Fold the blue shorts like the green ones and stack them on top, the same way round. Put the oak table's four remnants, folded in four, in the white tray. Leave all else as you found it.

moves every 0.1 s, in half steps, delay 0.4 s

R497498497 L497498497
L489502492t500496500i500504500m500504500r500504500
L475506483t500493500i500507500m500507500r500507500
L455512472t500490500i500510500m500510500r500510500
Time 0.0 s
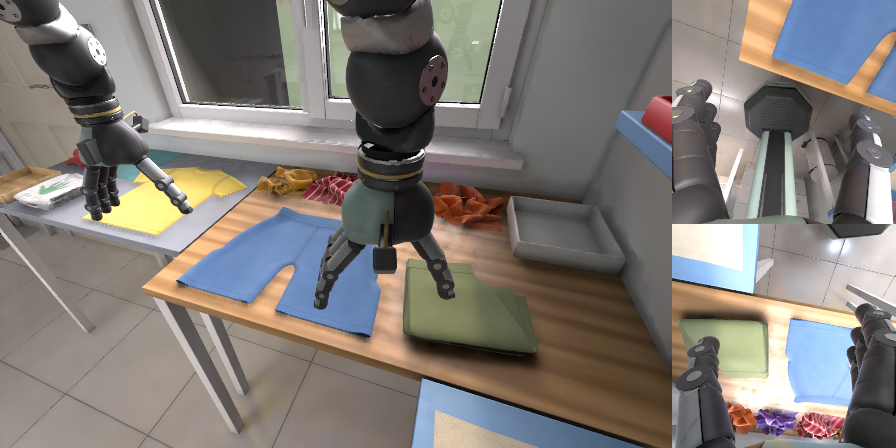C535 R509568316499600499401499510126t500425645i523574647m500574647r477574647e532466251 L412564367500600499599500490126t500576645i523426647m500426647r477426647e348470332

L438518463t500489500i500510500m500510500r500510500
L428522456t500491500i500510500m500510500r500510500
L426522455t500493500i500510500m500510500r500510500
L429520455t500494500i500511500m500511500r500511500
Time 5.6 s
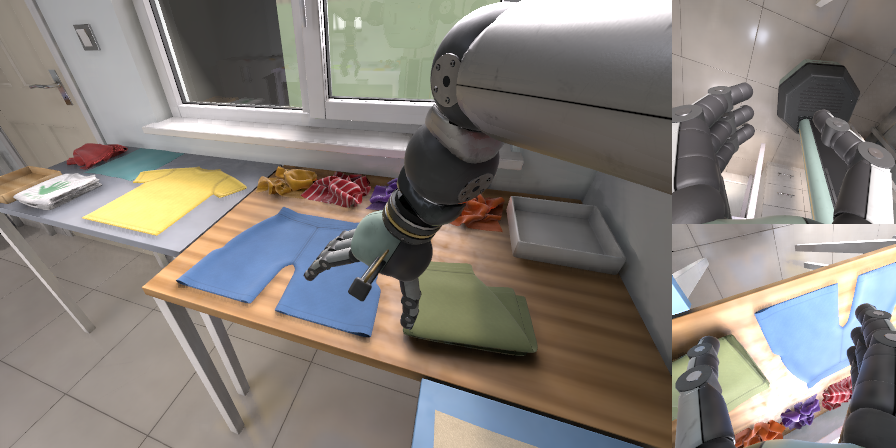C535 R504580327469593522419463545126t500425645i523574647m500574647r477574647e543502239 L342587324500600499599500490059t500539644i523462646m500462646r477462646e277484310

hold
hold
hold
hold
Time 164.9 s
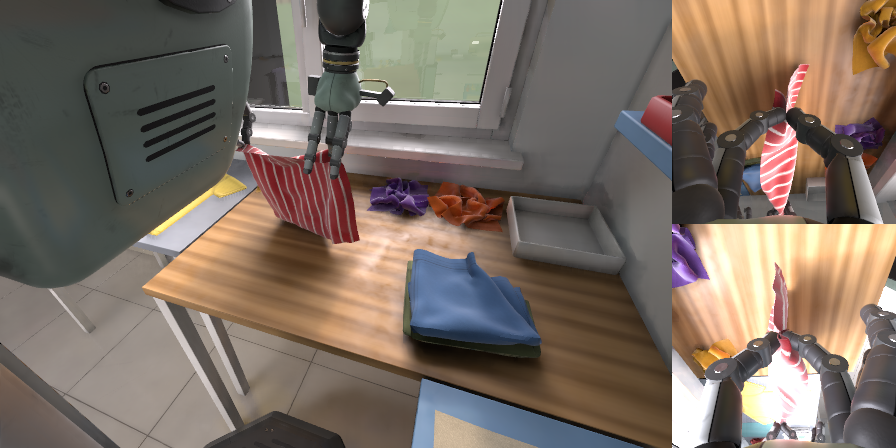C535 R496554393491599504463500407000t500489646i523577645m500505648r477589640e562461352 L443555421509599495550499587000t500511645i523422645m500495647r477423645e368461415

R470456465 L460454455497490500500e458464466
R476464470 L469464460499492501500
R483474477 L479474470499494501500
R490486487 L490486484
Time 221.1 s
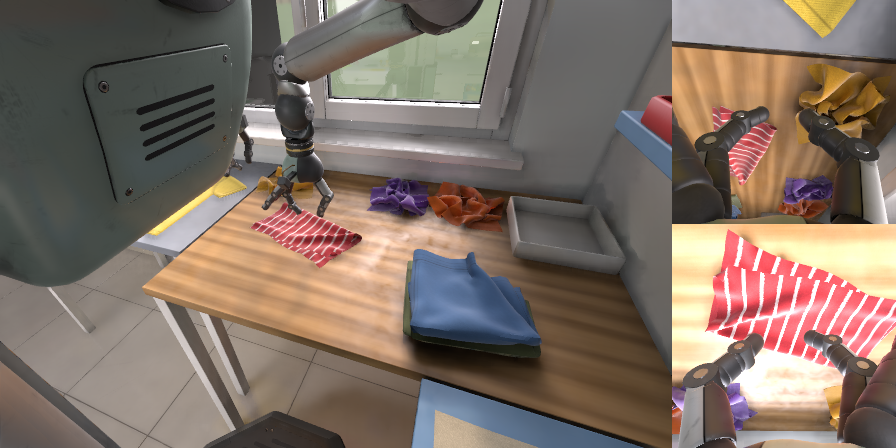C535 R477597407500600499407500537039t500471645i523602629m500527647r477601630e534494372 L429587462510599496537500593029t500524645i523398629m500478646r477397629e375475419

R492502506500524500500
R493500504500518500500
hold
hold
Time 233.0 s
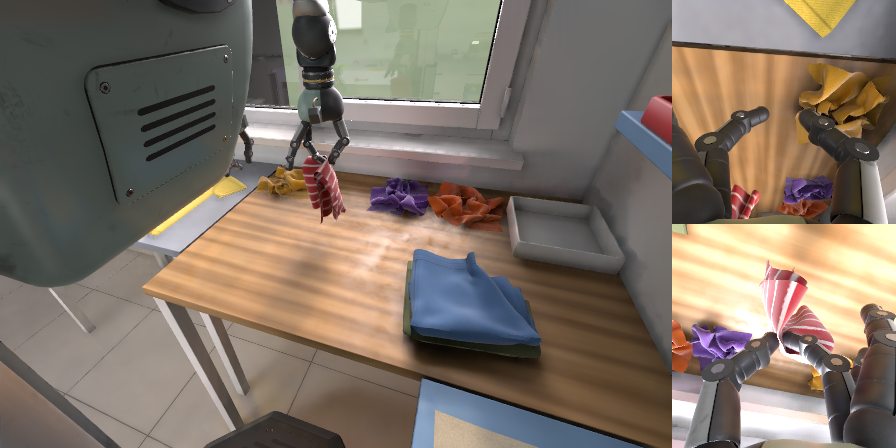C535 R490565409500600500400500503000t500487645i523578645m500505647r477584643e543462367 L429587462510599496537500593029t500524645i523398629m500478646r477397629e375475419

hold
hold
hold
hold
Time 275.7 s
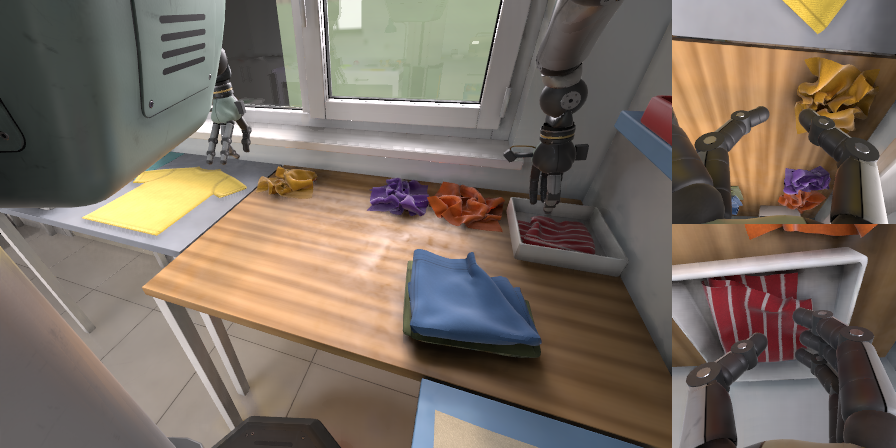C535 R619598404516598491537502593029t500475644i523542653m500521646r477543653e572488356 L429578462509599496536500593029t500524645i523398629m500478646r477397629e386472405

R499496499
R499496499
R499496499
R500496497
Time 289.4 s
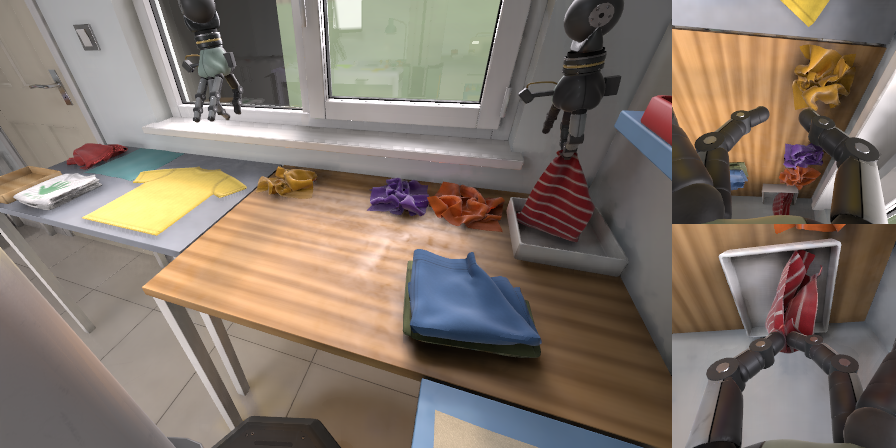C535 R616564399515599492537502593000t500492644i523603629m500509646r477602630e578461344 L429550462509599496537500593029t500524645i523398629m500478646r477397629e386444405

Re493480518
hold
hold
hold
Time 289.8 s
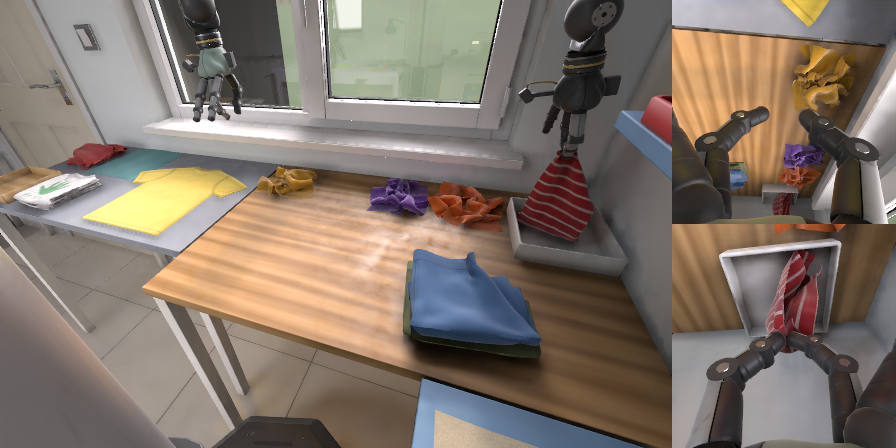C535 R616564399515599492537502593000t500492644i523603629m500509646r477602630e578456345 L429550462509599496537500593029t500524645i523398629m500478646r477397629e386444405

hold
R490482499503496497500
R483464500507490493500
R473444504510486490500
R466434503511482486500
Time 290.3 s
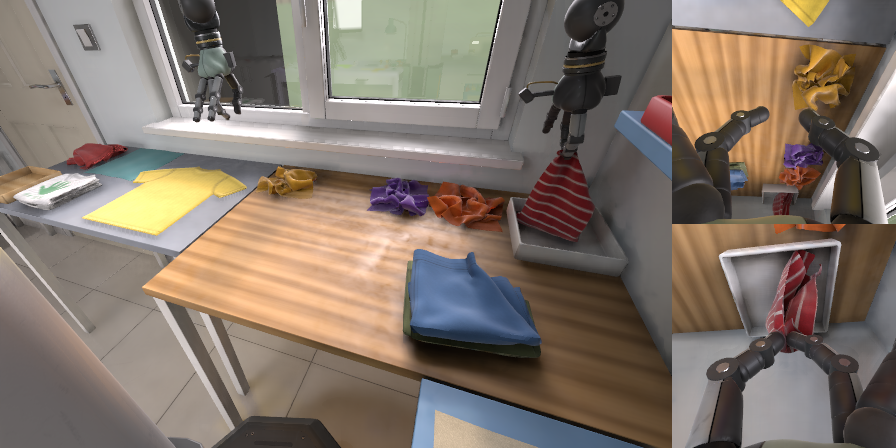C535 R616564399515599492537502593000t500492644i523603629m500509646r477602630e578453347 L429550462509599496536500593029t500524645i523398629m500478646r477397629e386444405

R462434504513480484500
R462438507511478486500
R460444509510478487500
R459452507508476489500
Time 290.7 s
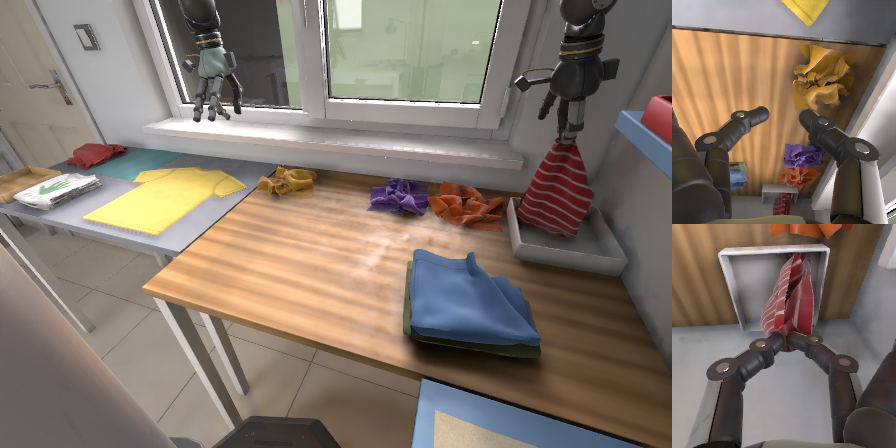C535 R612555401521598499529495595000t500492644i523603629m500509646r477602630e582449339 L429550462509599496537500593029t500524645i523398629m500478646r477397629e386444405

R456456507504474490500
R455458506499472493500
R451460504496472493500
R449462503496470493500
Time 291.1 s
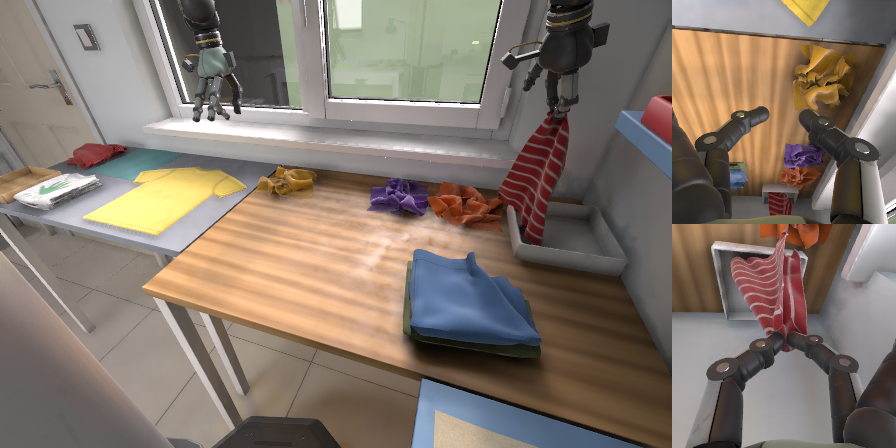C535 R604543403531594512512484598000t500492644i523603629m500509646r477602630e585445327 L429550462510599496536500593029t500524645i523398629m500478646r477397629e386444405

R448464502497470492500
R446466500497470492500
R445468499496470493500
R443470497496470493500e497488514
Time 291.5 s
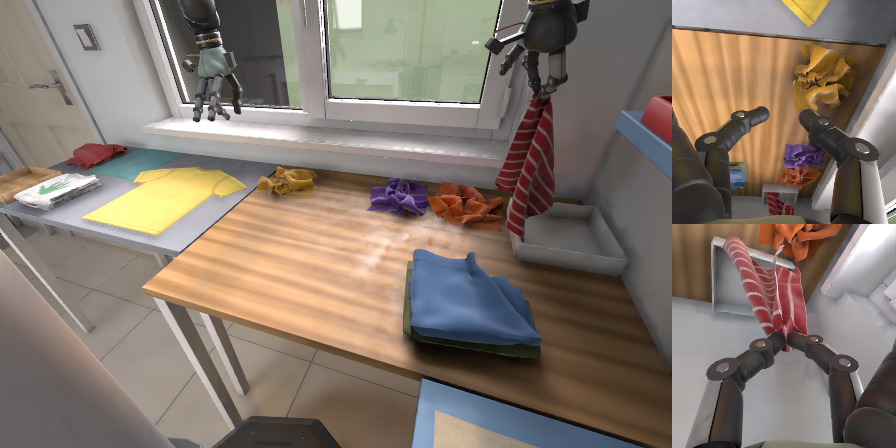C535 R594534405533593518490484598000t500492644i523603629m500509646r477602630e586444323 L429550462509599496537500593029t500524645i523398629m500478646r477397629e386444405

R445474496496472493500
R446476497496472493500
R446480497496470493500
R448482499496470493500
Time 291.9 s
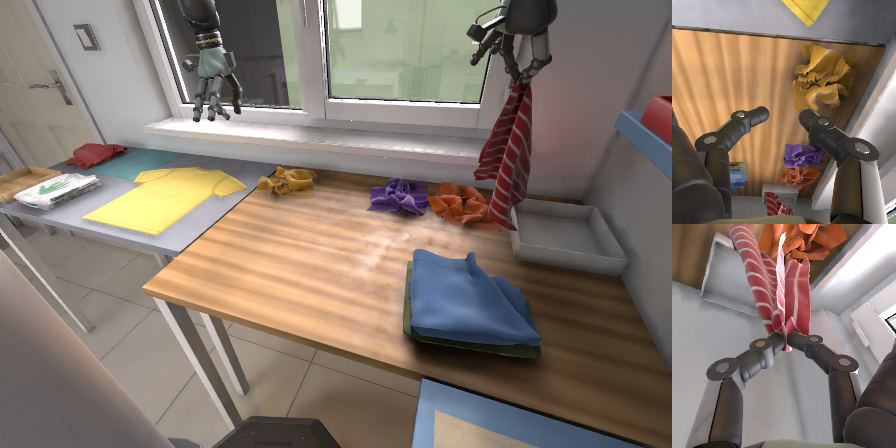C535 R583527405533591524467488594000t500492644i523603629m500509646r477602630e586443323 L429550462509599496536500593029t500524645i523398629m500478646r477397629e386444405

R450488499496470493500
R453492499494472494500
R453494499493472496500
R453494499492470497500
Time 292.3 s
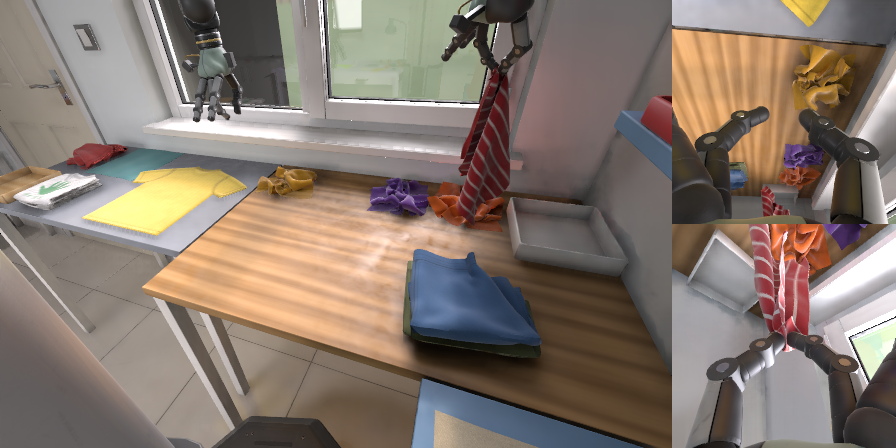C535 R572523405532590529446493584000t500492644i523603629m500509646r477602630e586442324 L429550462509599496536500593029t500524645i523398629m500478646r477397629e386444405

R456494499492470497500
R458494497493470499500
R458494497493470499500
R459494499492470497500e492486525
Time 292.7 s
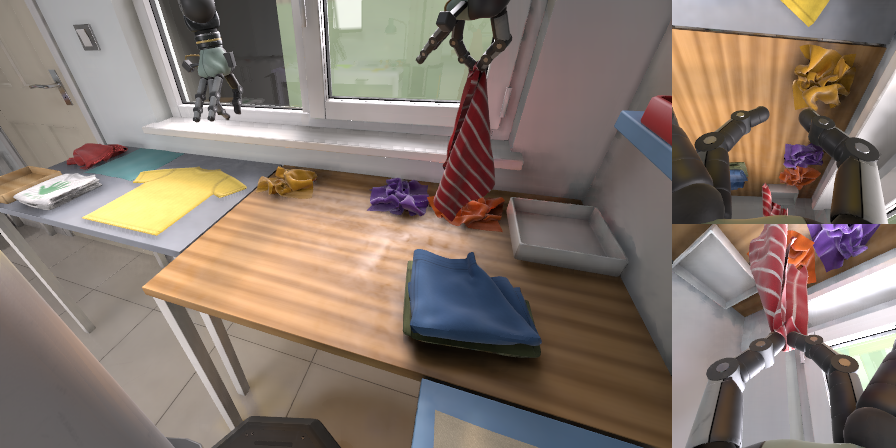C535 R562521405529590531429499570000t500492644i523603629m500509646r477602630e585441328 L429550462509599496536500593029t500524645i523398629m500478646r477397629e386444405

R459494499493470496500e492480525
R458492500494470497500e492480523
R458494497493472499500e492484523 L497498497
R460496497492472497500e490486527
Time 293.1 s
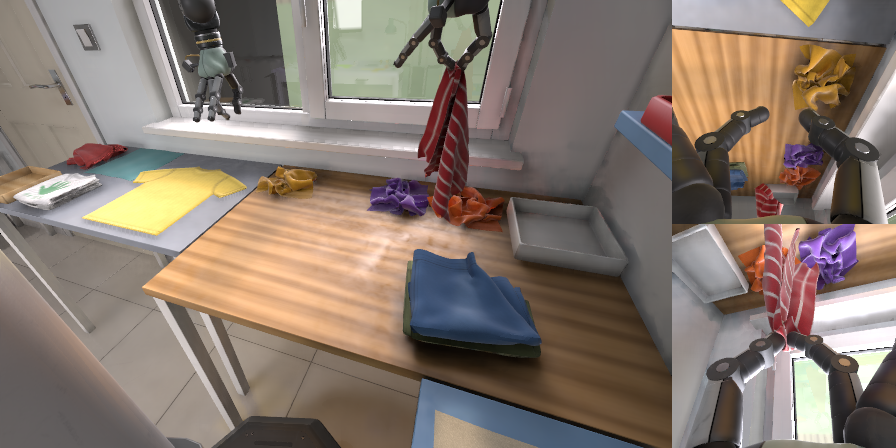C535 R553521406523592532415503552000t500492644i523603629m500509646r477602630e585440330 L429550462509599496537500593029t500524645i523398629m500478646r477397629e386444405

R460496497492470497500e490478524
R460494497493470499500
R462494499493472499500
R459496499492470497500
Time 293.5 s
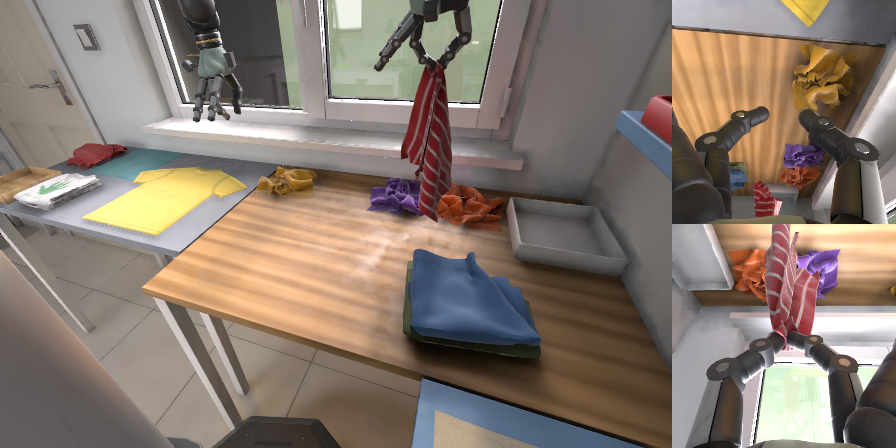C535 R544520406518593531405508532000t500492644i523603629m500509646r477602630e583436335 L429550462510599496536500593029t500524645i523398629m500478646r477397629e386444405

R460496500493470496500
R460498500493470496500
R460498497492470497500
R462496499493470499500
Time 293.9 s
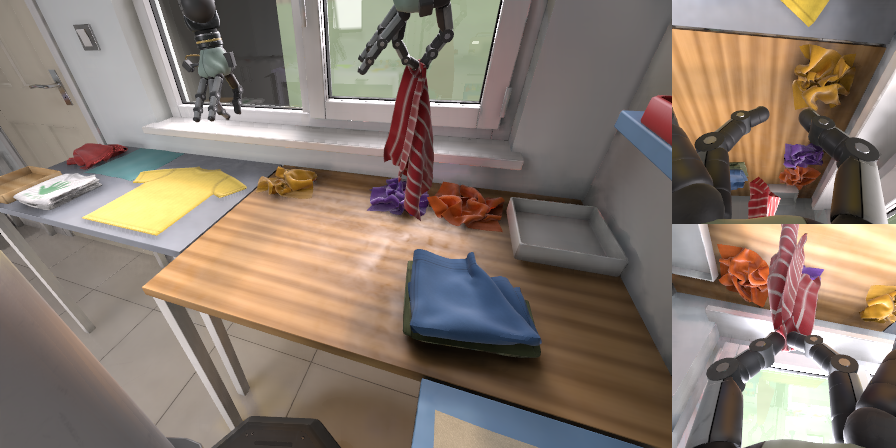C535 R536519406513595529401511509000t500492644i523603629m500509646r477602630e581433339 L429550462509599496536500593029t500524645i523398629m500478646r477397629e386444405

R462496501493470499500
R462498499493472499500
R462498499496470499500
R462498499497470500500
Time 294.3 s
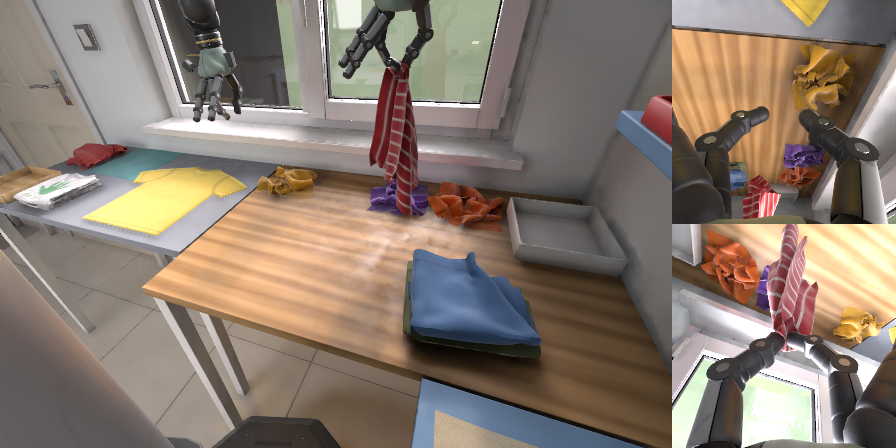C535 R527519406509596526402513485000t500492644i523603629m500509646r477602630e578431345 L429550462509599496536500593029t500524645i523398629m500478646r477397629e386444405

R460498500497470500500e486490523
R460498500496470499500
R463496500496470499500
R463498500496470499500
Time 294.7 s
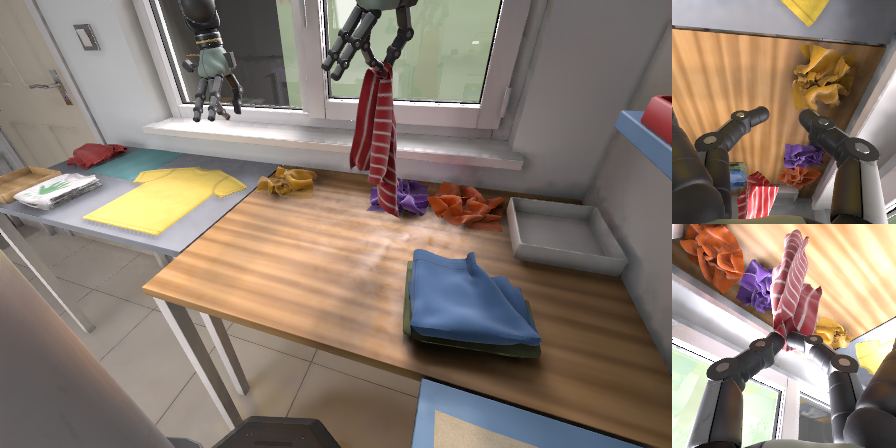C535 R520519406504597524408513463000t500492644i523603629m500509646r477602630e576430350 L429550462509599496537500593029t500524645i523398629m500478646r477397629e386444405

R463498500496468499500
R463498500497470500500
R463498500497470500500
R463498500496470499500
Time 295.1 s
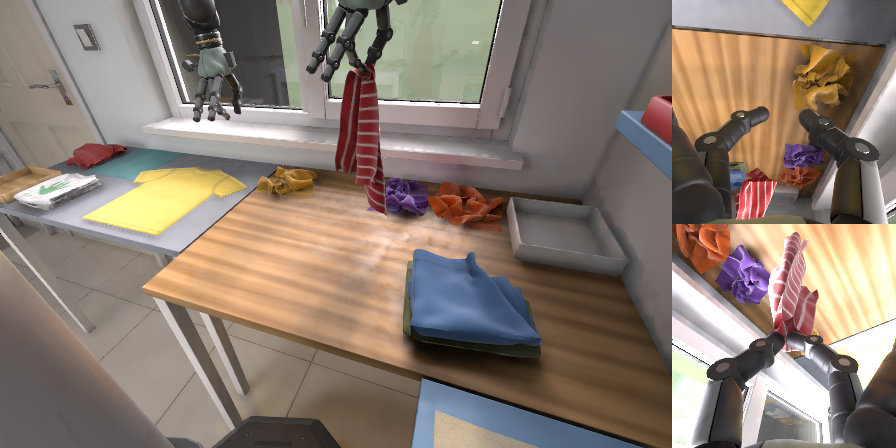C535 R511519407499598521419512443000t500492644i523603629m500509646r477602630e573428355 L429550462509599496537500593029t500524645i523398629m500478646r477397629e386444405

R463498500496470499500
R463498500496470499500e477490526
R465496501496470499500e475488526
R466496500496470499500e475492526
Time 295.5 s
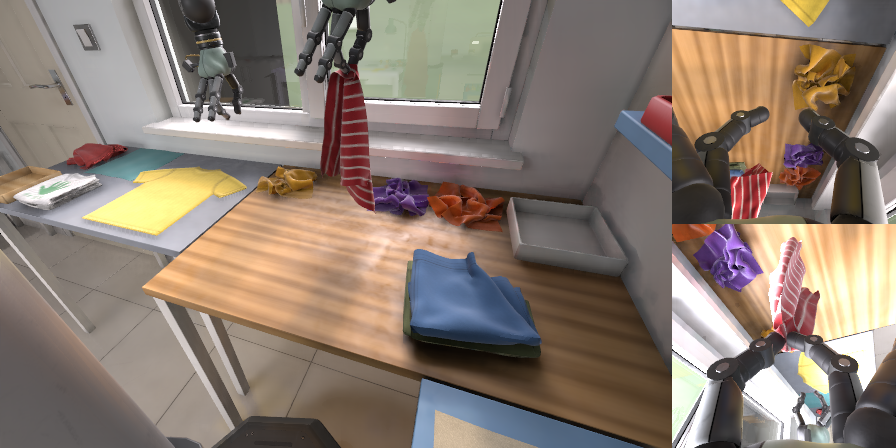C535 R504519407495598518434510425000t500492644i523603629m500509646r477602630e569427360 L429550462509599496537500593029t500524645i523398629m500478646r477397629e386444405

R470498499497476500500
R479498499497482500500
R490498499
R496498499
